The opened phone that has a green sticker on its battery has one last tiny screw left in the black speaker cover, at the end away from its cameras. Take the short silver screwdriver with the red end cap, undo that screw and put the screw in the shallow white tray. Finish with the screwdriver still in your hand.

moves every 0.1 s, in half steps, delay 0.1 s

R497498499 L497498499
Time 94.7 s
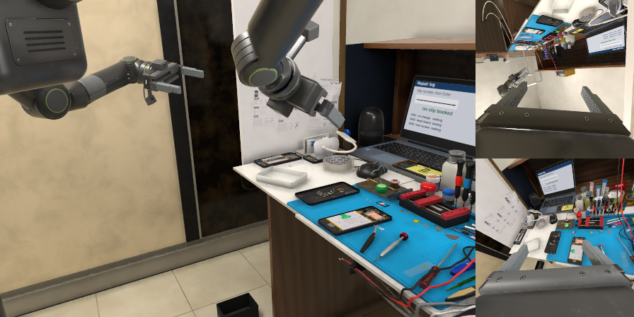C518 R537543438550552569566529430110e534463354 L468537530589517457546477586110e380537492

R503508492497500499500
R510522483492500501460
R520544468486500502460
R530568458479500502460
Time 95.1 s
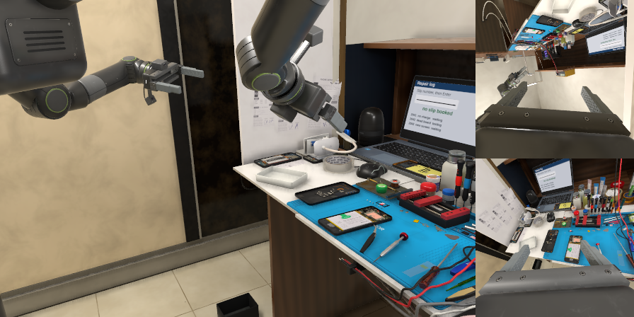C518 R539547436550555567566526429096e533465352 L468537530589517457546477586110e380537492

R535580449477500503460
R537582446476498505460
R537584446474498506470
R537584448474500506500
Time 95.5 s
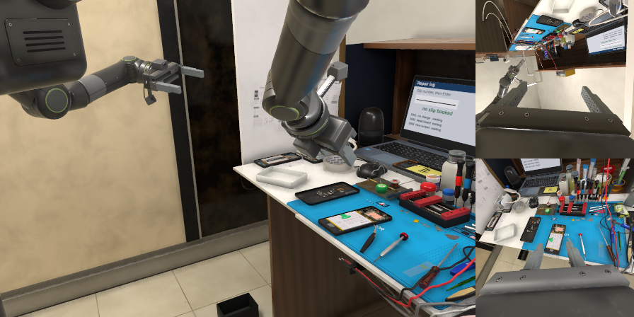C518 R548565425548567556565515426039e524479339 L468537530589517457546477586110e380537492

R539584447474500506500
R538584446474498504500
R538582456477498503500 L497498497
R537578474484498502500
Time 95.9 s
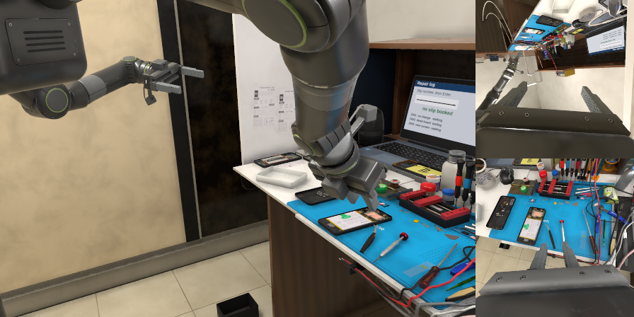C518 R557585414545579543565504424030e517495334 L468537530589517457546477586110e380537492

R530564494490498502500
R521546509494498502500
R511526511
hold
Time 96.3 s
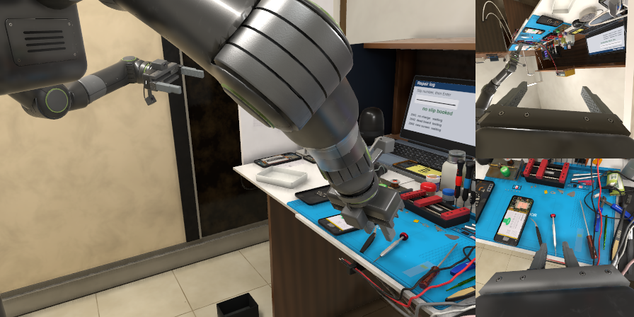C518 R563598414543582538566501425030e512512337 L468537530589517457546477586110e380537492

hold
hold
hold
hold
R497496497
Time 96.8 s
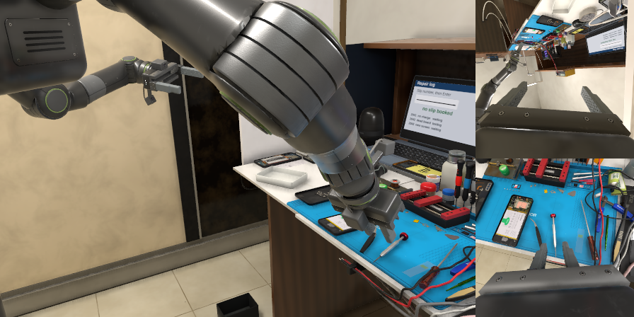C518 R563599414543582538566500425030e511513338 L468537530589517457546477586110e380537492

hold
hold
R498498501
R504510505
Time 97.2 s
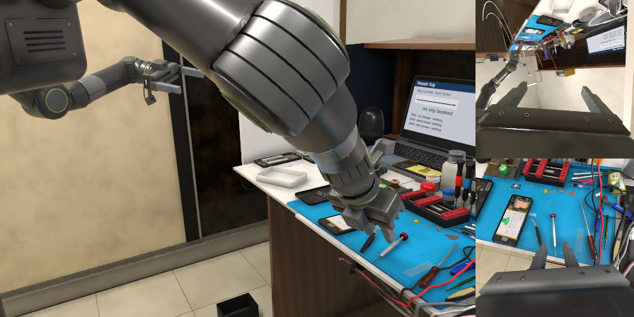C518 R563599414543582538566500425030e511513338 L468537530589517457546477586110e380537492

R511522511
R514530514
R515532516
R513532516
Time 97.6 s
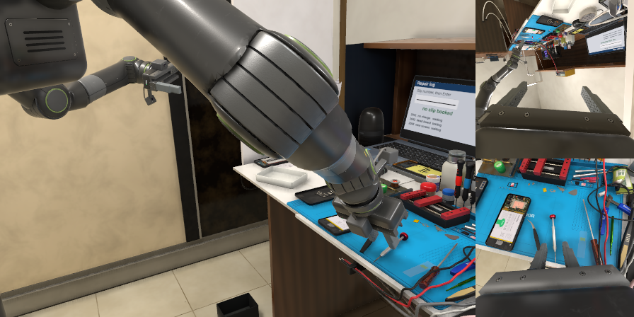C518 R566604416543582538566500425030e510519341 L468537530589517457546477586110e380537492

R510526515500502500500
R505514507
R500502500
hold
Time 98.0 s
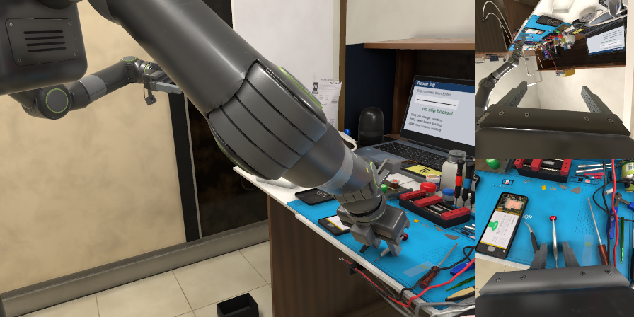C518 R568609419543582538566500425030e508526346 L468537530589517457546477586110e380537492

R497496499501500497470
hold
R497498499500500500500
hold
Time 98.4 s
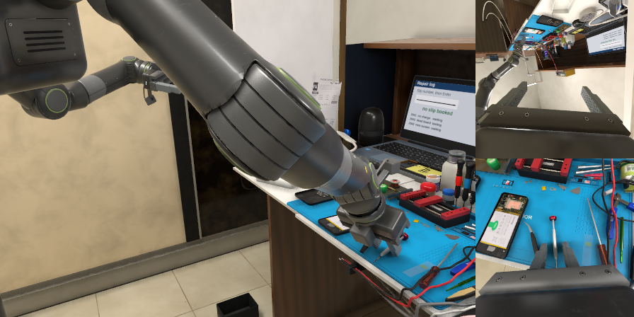C518 R568609419543582538566500425030e508526346 L468537530589517457546477586110e380537492

hold
hold
hold
hold
R497476499 L497502497507502497500
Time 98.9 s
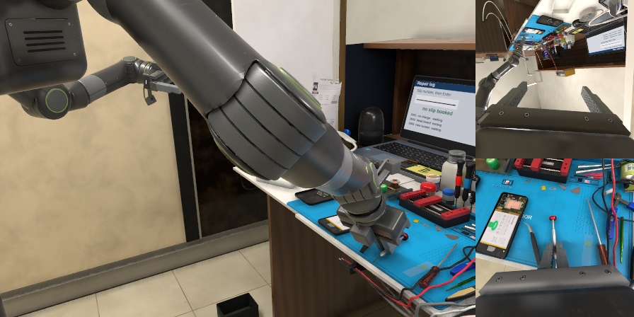C518 R568609419543582538566500425006e508526346 L468537530589517457546477586110e380537492

R497452499 L497504497515504494500
R496424501 L499508496520504492500
R490406508 L499510496526506490500
R467412531503496503500 L498514494529508491500
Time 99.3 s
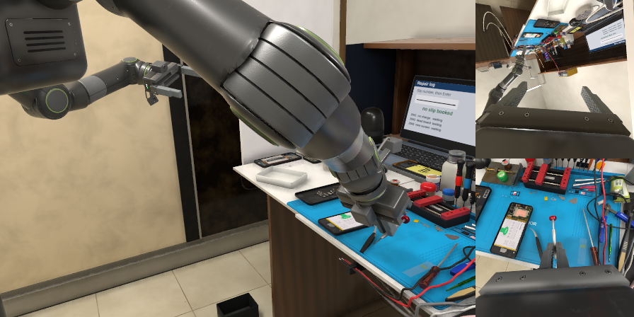C518 R568597419543582538566500425006e513517343 L468539530588518457547464581110e380537492

R446432554504494505500 L498516494529508491500
R433456568505494507500 L500520494527508491500
R426474578506492509500 L500524494527508491500
R422482579507492508500 L499526492529510492500
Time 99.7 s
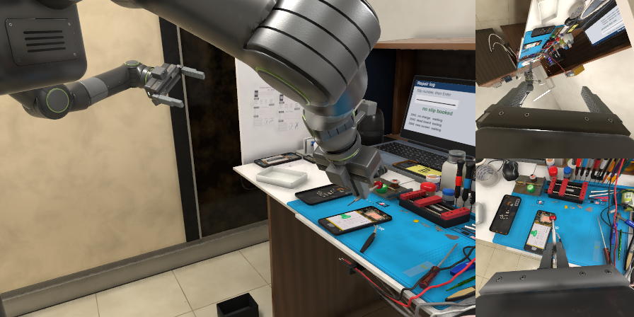C518 R557584432538582542569505427006e519508343 L468543529587521455548445568110e381537492

R420482580507492506500 L499528492529510492500
R420482580507492506500 L501528491527510493500
R422482579506492509500 L501530491527510493460
R422482579506492509500 L501530491527512493460
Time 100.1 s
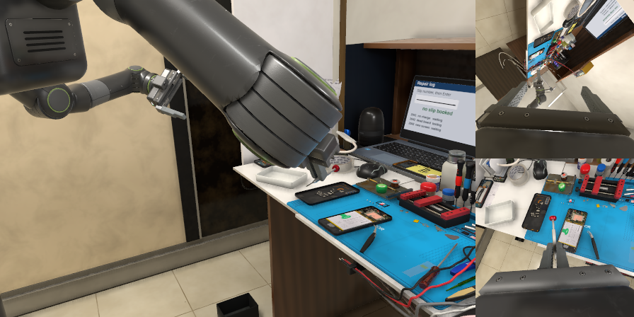C518 R539581449531582548572512432006e513524350 L469550527585526454549429550110e382537491

R423482581507492508500 L501532491527512493460
R423482581507492508500 L499530492527512493500
R422482579505492507500 L500528489527512493500
R421482577505492507500 L502528488527512493460
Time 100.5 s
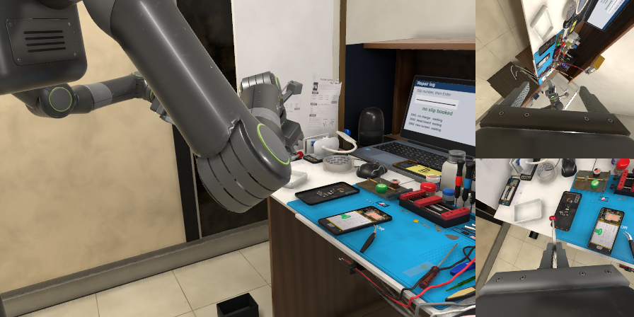C518 R523577468523581553576519437006e502543364 L470557526582532452549418529095e383537491

R422482579507492508500 L506526489527512491460
R422482579507492508500 L510520487526512490460
R422482579507492508500 L513514488525512488460
R422482579507492506500 L513510488524510486500
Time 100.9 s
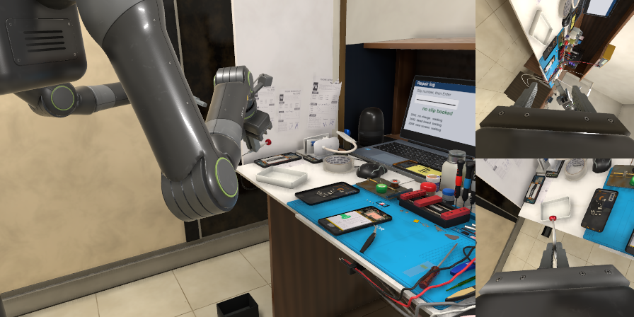C518 R506573485515580558578527443006e485557385 L472563523580536452544411508070e385536490

R424482578505492507500 L513504488524510486500
R423482576505494507500 L509504490524510486500
R428484572507494506500 L507502491523510487500
R441486556507494506500 L505502491519510488500
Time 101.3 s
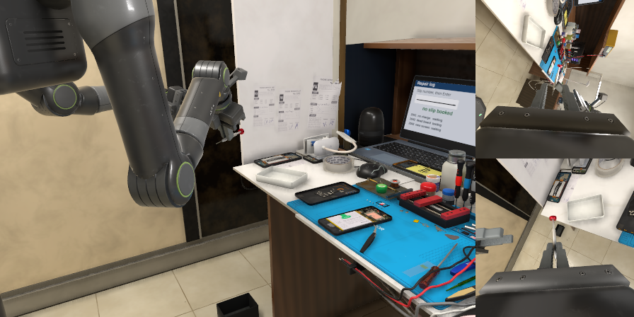C518 R489570503508578562579533449006e467562405 L475564522580536452534407487030e387535489

R459488538504496505500 L504500494516508491500
R479494517 L500498496509504494500
hold
R499498498
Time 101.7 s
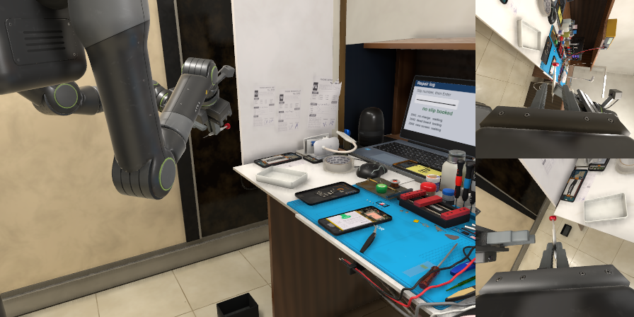C518 R482568511504577564580536451006e457561414 L476565521580536451528407477030e388535489

R499498498
hold
hold
L497496497
R499500498 L496496495
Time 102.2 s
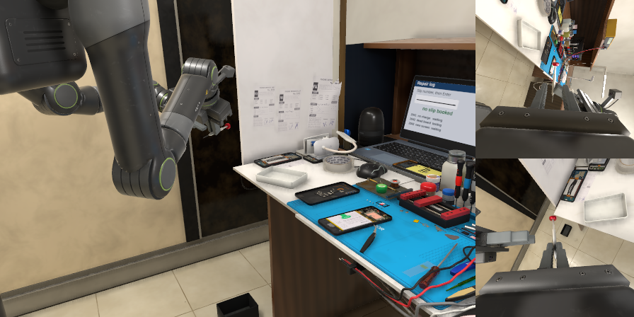C518 R482568511504577564580536451006e457561414 L476565521580536451528407477030e388535489

hold
hold
hold
L513504488
L529512480
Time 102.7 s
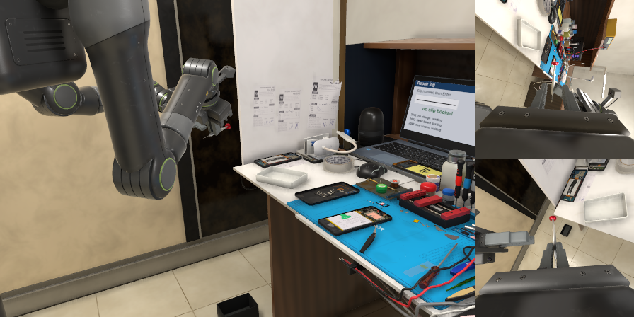C518 R482568511504577564580536451006e458561414 L476565521580536451528407477030e388535489

L534516478501500502500
L532514478
L532514478
L529514480
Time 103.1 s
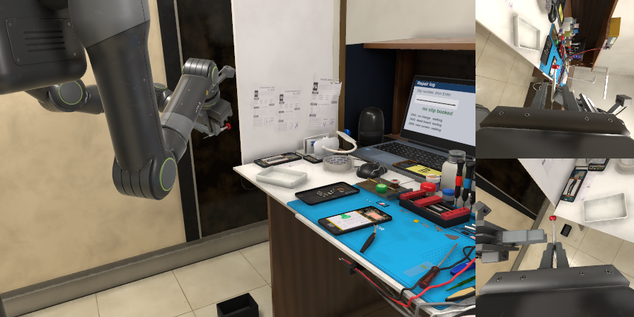C518 R482568510504577564580536451006e458561414 L483568517580536451528407477030e393533488

L516506487
L502500495
hold
L497496497500500500470
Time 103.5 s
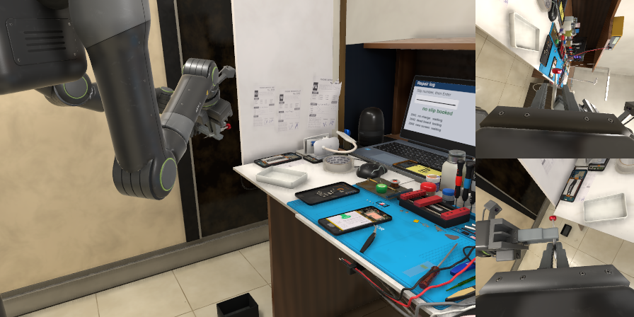C518 R482568510504577564580536451006e458561414 L488570514580536451528407477030e396530488

hold
hold
hold
L494498496
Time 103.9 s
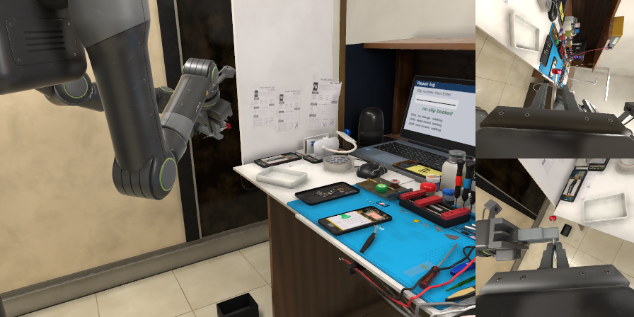C518 R482568511504577564580536451006e458561414 L488570514579536451529407477026e396529488

hold
hold
L497496497
R497498499499500498523
hold
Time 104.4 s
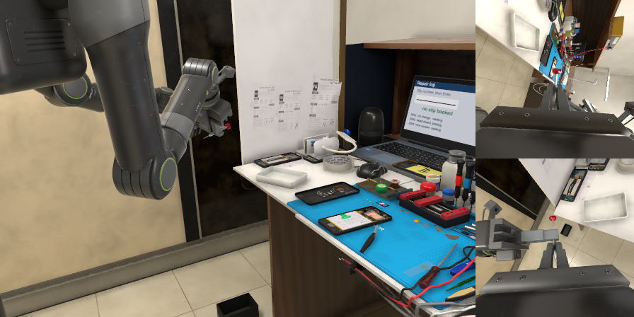C518 R482568510504577564580536451006e458561414 L487570514580536452529407477007e396530488

hold
hold
hold
hold
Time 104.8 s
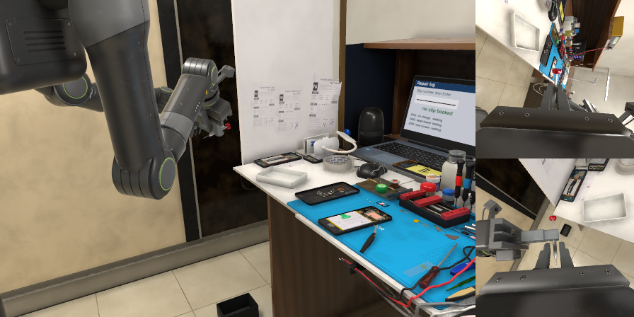C518 R482568511505577564580536451024e457561414 L487570514580536451529407477007e396530488

R499498498
R503494501
R505488502 L497498497504500499500
R505484502 L497498497519508488500
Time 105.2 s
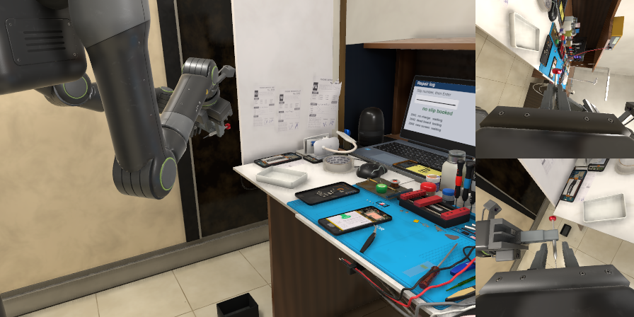C518 R482568511505577564580536451029e458561415 L487570514580536451529407477007e396530488

R505484502 L497496497536516477500
R508484503502500499500 L497496497554524467500
R505486502 L497498497566530460500
R502490499 L497498497572532458500
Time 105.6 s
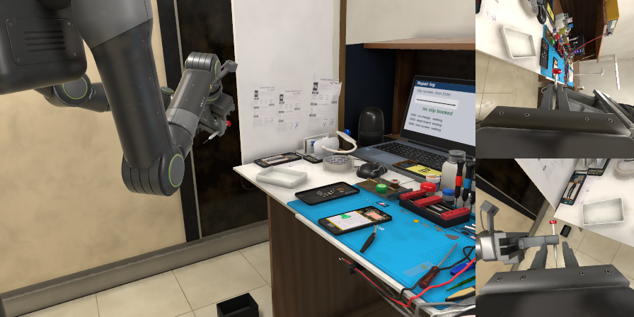C518 R484565511505577564580536451029e462560416 L488570514580536452510413452007e396530488

L495496498573532456500
R497498499 L494496496571532456500
L495496498572532458500
L497498497573534457500
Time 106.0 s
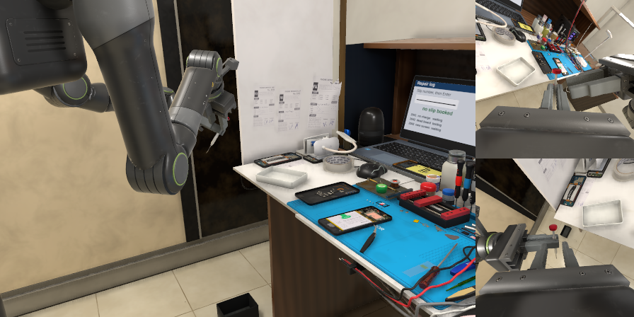C518 R485564512505577564580536452029e463560417 L487570514580536452471454416007e396530488

L499498496573534456500
L497496497571532456500
L495496498570530459500
L496496495559528463500
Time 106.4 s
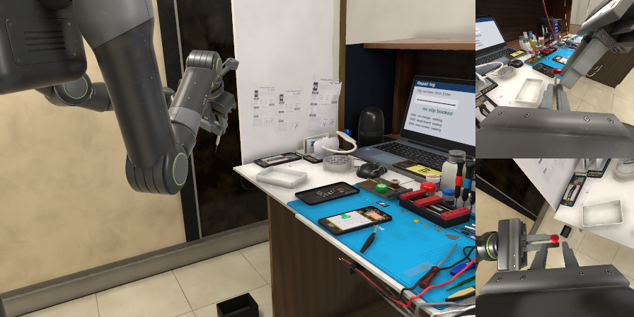C518 R485564512505577564580536452029e463560417 L488570514580536452444516419007e396530488

L496496495544522471500
L495498498526512485500
hold
L497496497
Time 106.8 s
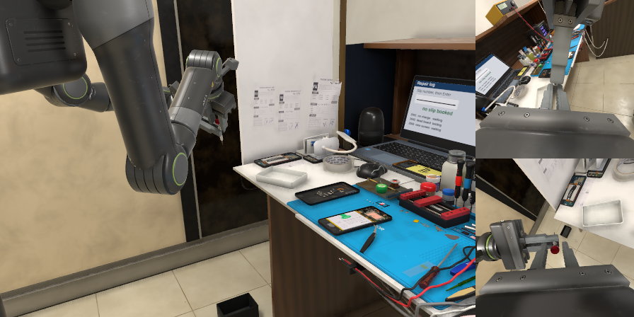C518 R485564512505577564580536452029e463560417 L487570514579537452439553440007e396530488

hold
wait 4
L496496495
hold
hold
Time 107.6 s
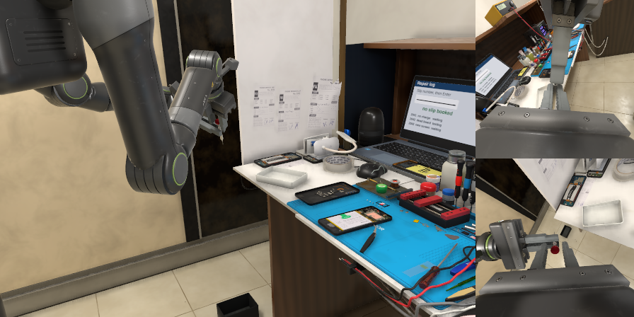C518 R485564512505577564580536452029e463560417 L488570514579537452439553441007e396530488

hold
hold
R499500498500500500470
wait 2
R497498497
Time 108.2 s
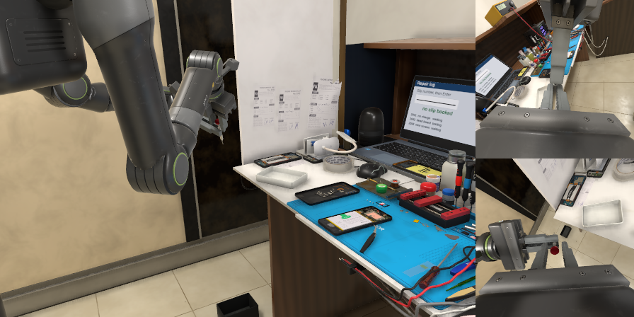C518 R485564512504577564580536452020e463560416 L488570514579537452439553440007e396530488

hold
hold
L495496498500500500523
hold
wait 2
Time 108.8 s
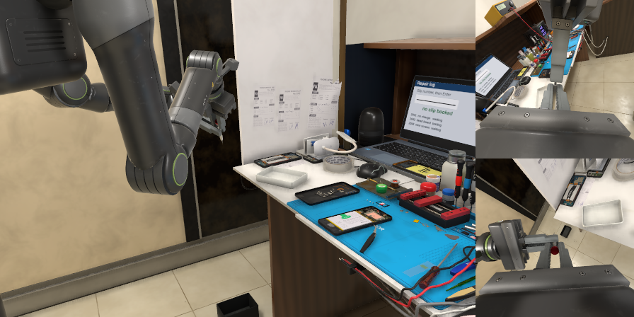C518 R485564512505577564580536452015e463560416 L487570514579537451439553441007e396530488

L497498497
L497498497
hold
hold
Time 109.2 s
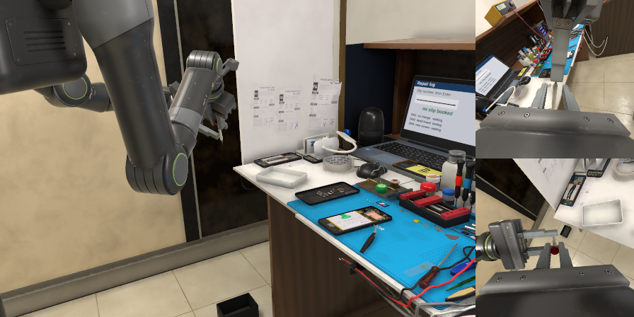C518 R485564511504577564580536452015e463560416 L487570514579537451439553441030e396530488

R504498494
R515500490501502502500
R526502483502520516500
R535504475503542533500
